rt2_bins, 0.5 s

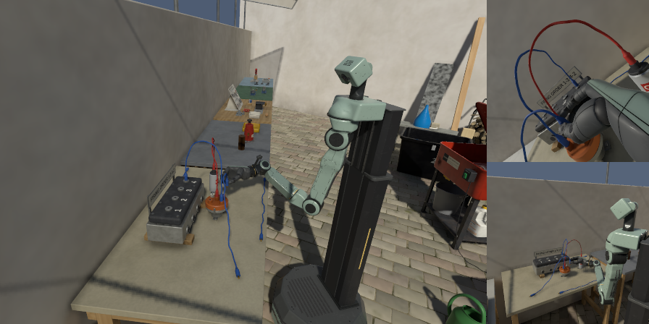R 585 -156 180, 59 80 -12, 81 -59 3, 10, tips 19 39 149, 31 68 150, 8 68 150, -13 52 67. Base. Camera 887 1122 870, -26 -88 -40, -96 27 4

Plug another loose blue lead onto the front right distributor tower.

0 140 132 109 145 121 123 254 128 128 128 128 128 128 128 128 128 128 128 128 128 128 128
